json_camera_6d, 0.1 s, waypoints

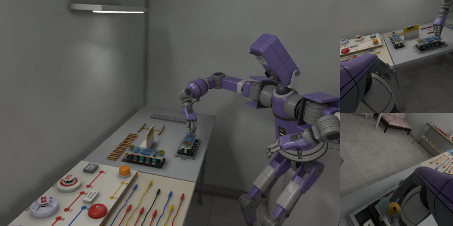R 131 104 1683, 0 94 35, 22 34 -92, 17, tips 12 30 124, 24 62 125, 6 61 125, -10 44 56. L 459 165 1126, 6 71 70, 97 13 -21, 96, tips 15 12 123, 21 -106 124, 4 -106 125, -13 -107 122. Base. Camera 1582, 5 -94 -35
{"right": {"position": [0.131, 0.104, 1.683], "rotation": [0.976, -0.072, 0.205, 0.217, 0.340, -0.915], "gripper": 0.017, "thumb": [0.012, 0.030, 0.124], "index": [0.024, 0.062, 0.125], "middle": [0.006, 0.061, 0.125], "ring": [-0.010, 0.044, 0.056]}, "left": {"position": [0.459, 0.165, 1.126], "rotation": [0.247, -0.690, 0.681, 0.967, 0.135, -0.215], "gripper": 0.096, "thumb": [0.015, 0.012, 0.123], "index": [0.021, -0.106, 0.124], "middle": [0.004, -0.106, 0.125], "ring": [-0.013, -0.107, 0.122]}, "base": [0.000, 0.000, 0.000]}

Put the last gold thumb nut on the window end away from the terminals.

{"right": {"position": [0.133, 0.106, 1.683], "rotation": [0.921, 0.134, -0.365, -0.389, 0.287, -0.875], "gripper": 0.002, "thumb": [0.016, 0.041, 0.120], "index": [0.022, 0.056, 0.123], "middle": [0.006, 0.057, 0.124], "ring": [-0.010, 0.044, 0.056]}, "left": {"position": [0.459, 0.165, 1.125], "rotation": [0.244, -0.687, 0.685, 0.968, 0.132, -0.212], "gripper": 0.096, "thumb": [0.015, 0.012, 0.123], "index": [0.021, -0.106, 0.124], "middle": [0.004, -0.106, 0.125], "ring": [-0.013, -0.107, 0.122]}, "base": [0.000, 0.000, 0.000]}
